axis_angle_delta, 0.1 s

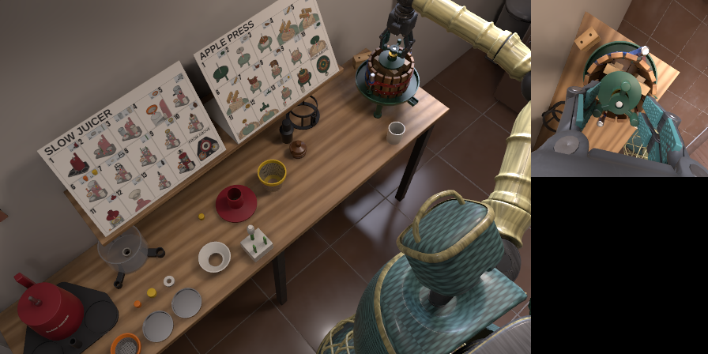R 819 -533 1037, 1 1 -100, -93 -38 -1, 70. Base. Camera -47 446 2323, 45 -22 -87, -52 -85 -5

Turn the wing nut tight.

position: 0.0 0.1 -0.2; rotation: 0.04 -0.01 -1.00 24.5; gripper: 5.4
base: 0.0 0.0 0.0
